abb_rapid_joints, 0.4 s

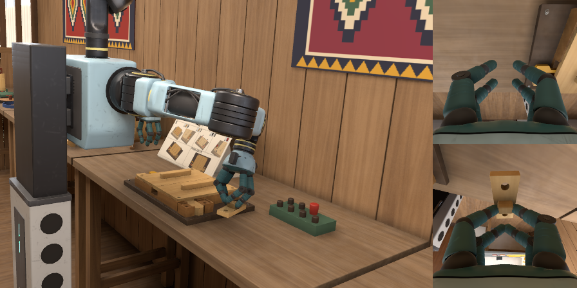R joints 85 81 -99 126 -89 102 -64, 284 -338 913, -39 -15 -91, 35 -94 1, 17, tips 18 -16 129, 19 18 131, -19 5 126, -19 -5 126. L joints 91 78 -97 125 -93 85 -43, 381 294 934, 0 -1 -100, 0 -100 1, 25, tips 18 20 131, 19 -21 131, -19 -21 131, -19 21 131. Torso joints 697. Base. Camera -431 -1203 1313, 59 78 -22, 80 -59 6
T_ROB_R: MoveAbsJ [85.5,80.6,-99.4,126.1,-88.6,101.6,-63.9], vmax, fine, tool0;
T_ROB_R: g_MoveTo 16.9;
T_ROB_R: Set_thumb [18.2,-15.6,129.4];
T_ROB_R: Set_index [18.6,17.6,130.9];
T_ROB_R: Set_middle [-18.6,4.8,126.4];
T_ROB_R: Set_ring [-18.6,-4.9,126.3];
T_ROB_L: MoveAbsJ [91.0,78.1,-96.9,125.5,-93.1,84.8,-42.6], vmax, fine, tool0;
T_ROB_L: g_MoveTo 24.8;
T_ROB_L: Set_thumb [18.5,20.4,130.8];
T_ROB_L: Set_index [18.6,-20.6,131.0];
T_ROB_L: Set_middle [-18.6,-21.0,130.6];
T_ROB_L: Set_ring [-18.6,21.0,131.4];
Set_torso [696.7];
Set_base [0.0,0.0,0.0];

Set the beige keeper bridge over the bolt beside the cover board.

T_ROB_R: MoveAbsJ [86.7,61.4,-100.3,126.1,-77.4,92.3,-29.5], vmax, fine, tool0;
T_ROB_R: g_MoveTo 2.1;
T_ROB_R: Set_thumb [18.2,9.4,117.4];
T_ROB_R: Set_index [18.6,-22.4,103.9];
T_ROB_R: Set_middle [-18.6,-20.8,107.9];
T_ROB_R: Set_ring [-18.6,20.1,108.3];
T_ROB_L: MoveAbsJ [91.1,79.0,-96.9,125.3,-93.3,85.1,-43.6], vmax, fine, tool0;
T_ROB_L: g_MoveTo 24.9;
T_ROB_L: Set_thumb [18.5,20.6,130.9];
T_ROB_L: Set_index [18.6,-20.5,131.0];
T_ROB_L: Set_middle [-18.6,-20.5,130.6];
T_ROB_L: Set_ring [-18.6,21.0,131.5];
Set_torso [695.8];
Set_base [-0.1,-0.1,0.0];
